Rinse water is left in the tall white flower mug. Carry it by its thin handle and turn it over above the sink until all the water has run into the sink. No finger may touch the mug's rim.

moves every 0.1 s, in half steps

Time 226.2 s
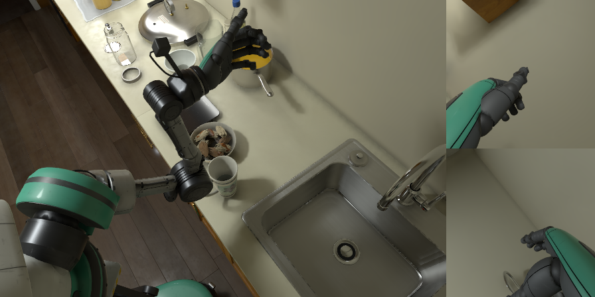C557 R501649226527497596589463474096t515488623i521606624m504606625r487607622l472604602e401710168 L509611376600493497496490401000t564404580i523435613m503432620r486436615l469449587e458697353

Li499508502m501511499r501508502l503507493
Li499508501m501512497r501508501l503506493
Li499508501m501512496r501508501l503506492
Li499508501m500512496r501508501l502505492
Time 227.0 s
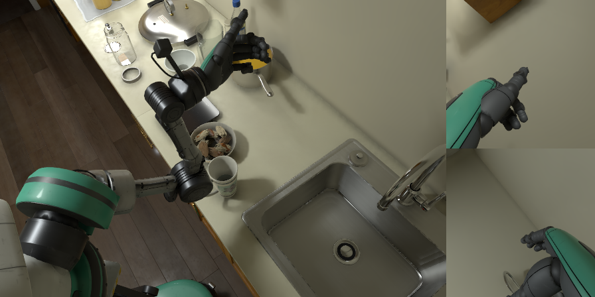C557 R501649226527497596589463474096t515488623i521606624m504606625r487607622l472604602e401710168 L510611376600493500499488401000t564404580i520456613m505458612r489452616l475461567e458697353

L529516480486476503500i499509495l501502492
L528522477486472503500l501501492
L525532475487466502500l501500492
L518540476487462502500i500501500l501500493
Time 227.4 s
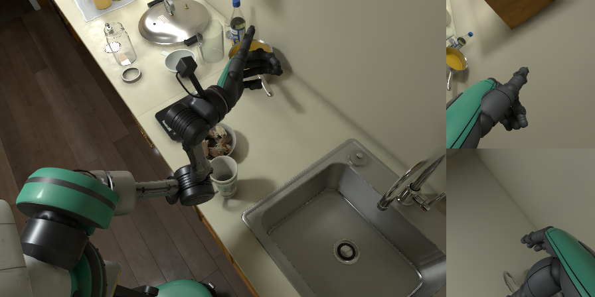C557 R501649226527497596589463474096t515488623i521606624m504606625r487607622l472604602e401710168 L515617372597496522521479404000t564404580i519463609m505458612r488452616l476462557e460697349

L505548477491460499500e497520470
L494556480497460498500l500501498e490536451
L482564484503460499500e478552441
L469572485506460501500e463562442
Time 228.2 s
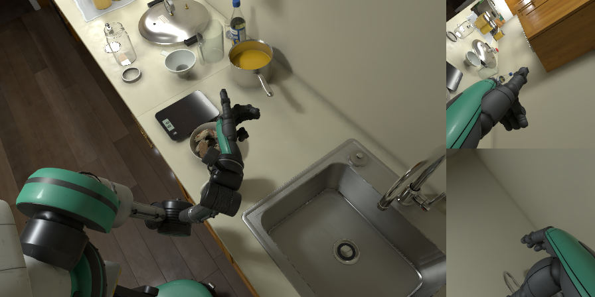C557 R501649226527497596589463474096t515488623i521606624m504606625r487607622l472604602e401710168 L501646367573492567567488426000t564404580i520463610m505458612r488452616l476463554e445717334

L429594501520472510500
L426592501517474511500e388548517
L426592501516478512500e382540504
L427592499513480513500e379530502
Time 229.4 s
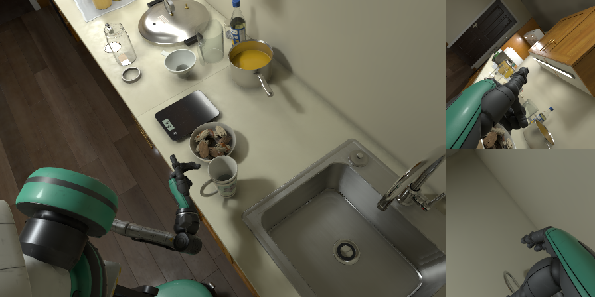C557 R501649226527497596589463474096t515488623i521606624m504606625r487607622l472604602e401710168 L458704369553500585584518448000t564404580i520463610m505458612r488452616l476463554e379726339

L456596499471498513500
L464590497467500512500e455484481
L473576495466500509500
L483560494470502507500
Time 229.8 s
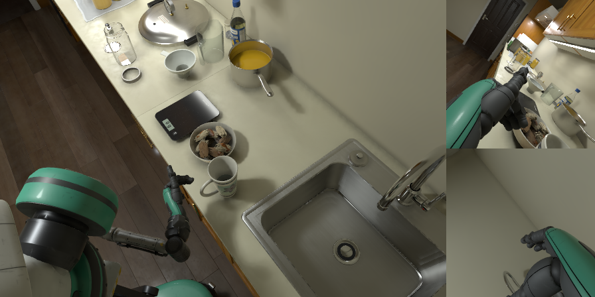C557 R501649226527497596589463474096t515488623i521606624m504606625r487607622l472604602e401710168 L451722368552522583583512445000t564404580i520463610m505458612r488452616l476463554e369722335

L490544494475502506500
L494532494480502506500
L498518496486502503500
L498508499
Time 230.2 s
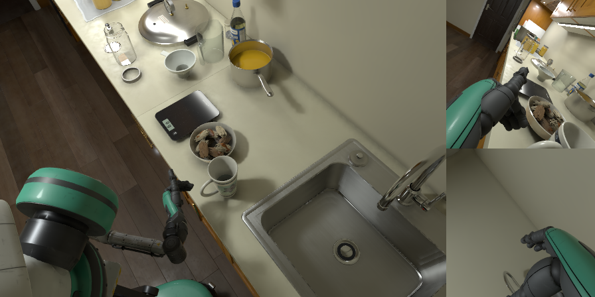C557 R501649226527497596589463474096t515488623i521606624m504606625r487607622l472604602e401710168 L450729367552533579582507443000t564404580i520463610m505458612r488452616l476463554e366721332

hold
hold
L515504507
L529508514
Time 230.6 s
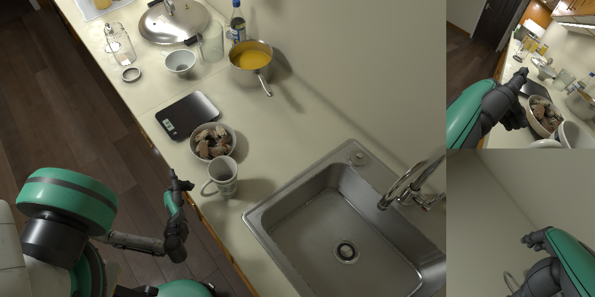C557 R501649226527497596589463474096t515488623i521606624m504606625r487607622l472604602e401710168 L452729368552533579582507443000t564404580i520463610m505458612r488452616l476463554e366722332

L540512515
L542514512
L542512505
L537508497
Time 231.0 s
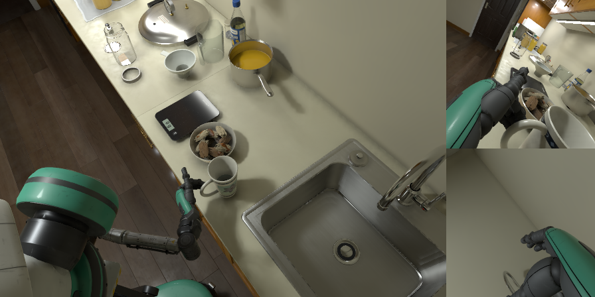C557 R501649226527497596589463474096t515488623i521606624m504606625r487607622l472604602e401710168 L460732369552533579582507443000t564404580i520463610m505458612r488452616l476463554e374725332

L533506492e533512500
L527504491e529510499
L521502492e523508498
L516502493e517506496
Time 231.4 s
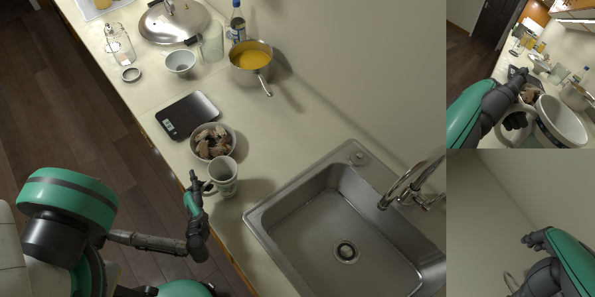C557 R501649226527497596589463474096t515488623i521606624m504606625r487607622l472604602e401710168 L465733368552533579582507443000t564404580i520463610m505458612r488452616l476463554e380728331

L510500495
L504500498
hold
hold
Li500504495m500507491r501509493
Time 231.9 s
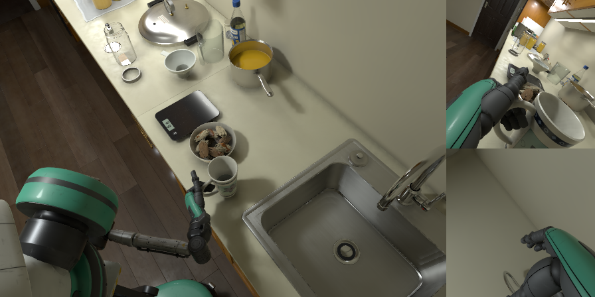C557 R501649226527497596589463474096t515488623i521606624m504606625r487607622l472604602e401710168 L466733367552533579582507443000t564404580i520463610m505459612r489452616l476463554e381728331

hold
Li500503495m500506492r501508493
Li500502495m500502494r500504494
Lm500501494r500503495
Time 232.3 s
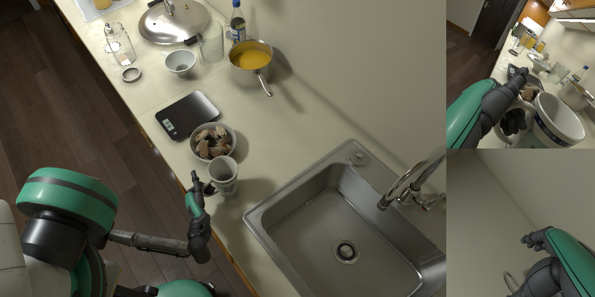C557 R501649226527497596589463474096t515488623i521606624m504606625r487607622l472604602e401710168 L466733367552533579582507443000t564404580i520468602m505466601r490462607l476463554e381728331

Li500501495m500501494r500502495
Li500501495m500500495r500502495
Li500501495m500500496r500502495
Li500501495r500501496
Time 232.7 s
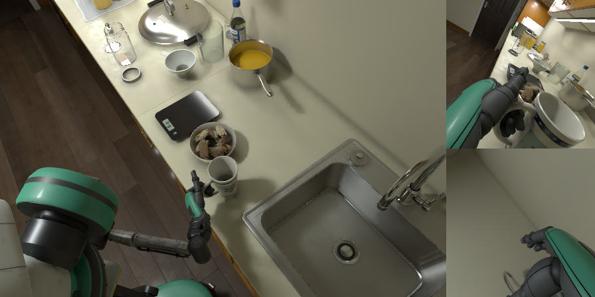C557 R501649226527497596589463474096t515488623i521606624m504606625r487607622l472604602e401710168 L466733367552533579582507443000t564404580i520469596m505466594r490464601l476463554e381728331

Li500500496r501501496
Lr501500498
Lr501500501
Lr500499504
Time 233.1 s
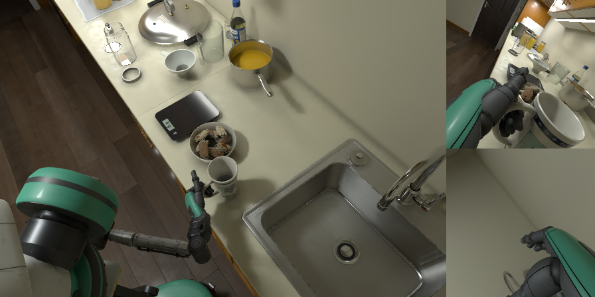C557 R501649226527497596589463474096t515488623i521606624m504606625r487607622l472604602e401710168 L466733367552533579582507443000t564404580i520469593m505466594r491465600l476463554e381728331

Li501490501m500489500r498489504l496495503
L507500497i503475492m500479491r497470498l495493503
L514500497i503477491m500481490r497471497
L517498496i502486490m500491489
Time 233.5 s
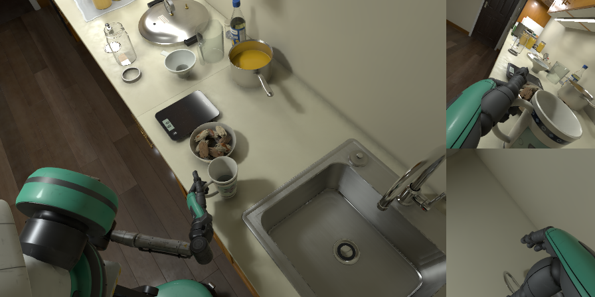C557 R501649226527497596589463474096t515488623i521606624m504606625r487607622l472604602e401710168 L468733367552533579582507443000t564404580i522446585m505447585r488437599l472456557e383728330

L514498497i501500489m500495501
Li500502497m499500500r500502498l500500501
Lt499500500i500500499m500500499r500503498
L500500500t497499500i500500499m500501499r500503498
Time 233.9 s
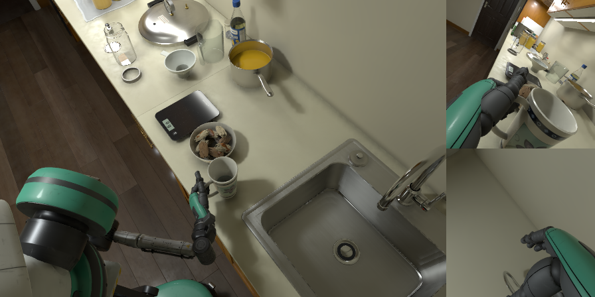C557 R501649226527497596589463474096t515488623i521606624m504606625r487607622l472604602e401710168 L469733367552533579582507443000t564404580i522447580m505446583r487436597l471456558e385729330

L500500500t495498499i500500499m500501498r500503497
Lt494497499m500501498r500503497
Lt494497499i500500499m500501498r500503497
Li500500498m500501498l500500499
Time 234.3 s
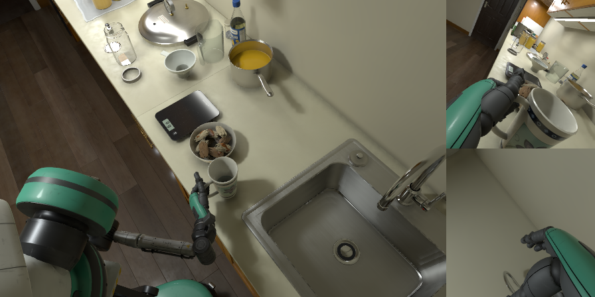C557 R501649226527497596589463474096t515488623i521606624m504606625r487607622l472604602e401710168 L470733367552533579582507443000t557401579i522447578m505447581r487440594l471456558e385729330

Lt497499499m500501498
Lr500501499
Li500501498m500501498
Lt499500500r500501499
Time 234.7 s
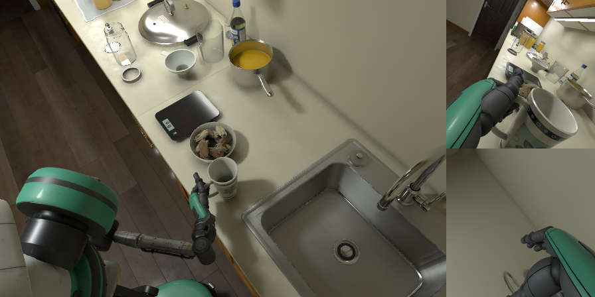C557 R501649226527497596589463474096t515488623i521606624m504606625r487607622l472604602e401710168 L470733367552533579582507443000t555401578i522448576m505448579r487441593l471456557e385729330

Lm500501498
Li500500498r500501499
hold
Lm500500498r501501499
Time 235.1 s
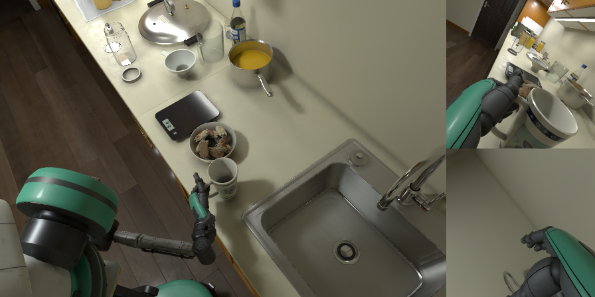C557 R501649226527497596589463474096t515488623i521606624m504606625r487607622l472604602e401710168 L470733367552533579582507443000t554400578i522448574m505449577r487441592l471456557e385729330

Li500500499
Li500500499r500501499
L500494500501500498500m500500498r500501499
L500488500504500498500i500500499
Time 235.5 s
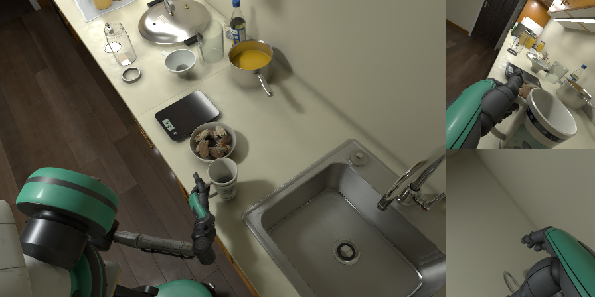C557 R501649226527497596589463474096t515488623i521606624m504606625r487607622l472604602e401710168 L469733367552532579582507443000t554400578i522448573m505449575r488443591l471456557e385729330

L500482500507500497500r500501499
L498478499507500497500i500500499m500500498r500501499
L498472499508500495500m500500499r500502497
L498468499509500494500m500500499r500502497
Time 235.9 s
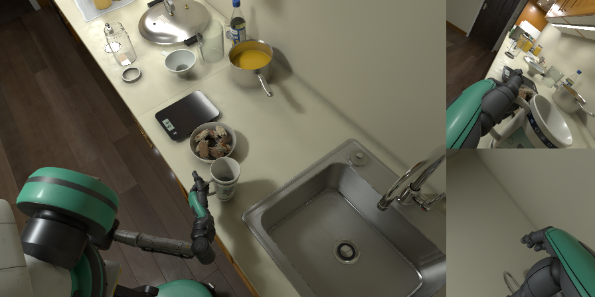C557 R501649226527498596589463474096t515488623i521606624m504606625r487607622l472604602e401710168 L470728367553527580582508443000t554400578i522449573m505449573r488444589l471456557e385729331

L498466499510500492500i500500498m500500498r500502497
L498468499510500492500r500502496
L498472499510500492500i500500497m500500498r500503496
L498478499509500494500m500500498r500502496
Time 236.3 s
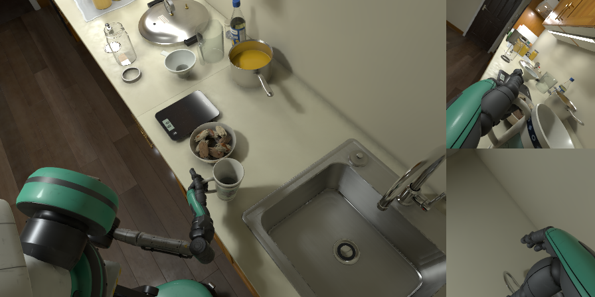C557 R501649226527497596589463474096t515488623i521606624m504606625r487607622l472604602e401710168 L469722367555520581582508443000t554400578i522450571m505449571r488447585l471456557e385729332

L498486499i500501497m500500497r500502497l499500498
Li500500497m500500497r500502497
Li501500497m500500497r500502497
Li501500497m500500497r500502497l500500499
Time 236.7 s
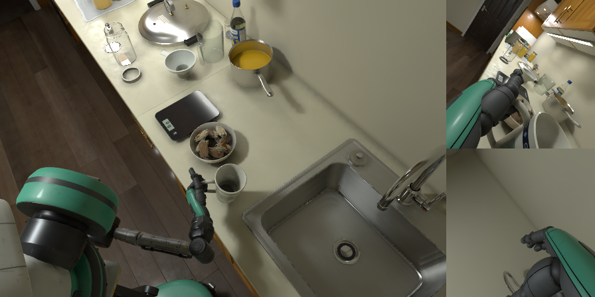C557 R501649226527497596589463474096t515488623i521606624m504606625r487607622l472604602e401710168 L469721366555518582582508443000t554400578i523451568m505448568r488449582l471456556e385729332

L500498500i500500497m500500497r500502497l500500499
L504496500501506498500i500500497m500500497r500502497
L511494502499514497500i500500497r500502497l500500499
L515494502498522499500i500500497m501500497r500502497
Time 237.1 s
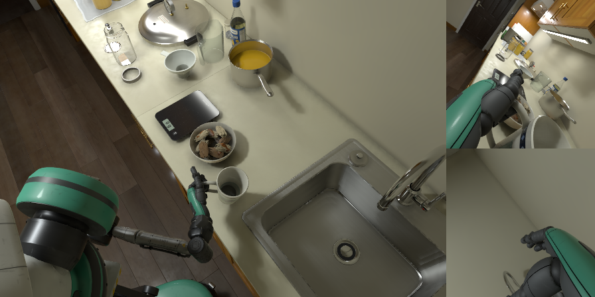C557 R501649226527497596589463474096t515488623i521606624m504606625r487607622l472604602e401710168 L471721367560518578578508438000t554400578i522453565m505449566r488450581l471455555e384729334

L520494503500526500500i500500497r500502497l500500499e481490535
L528494501501532498500i500500497m500500497r500502497
L537494502501536498500i501500497m500500497r500502497l500500499
L547494501500538500500i501500497
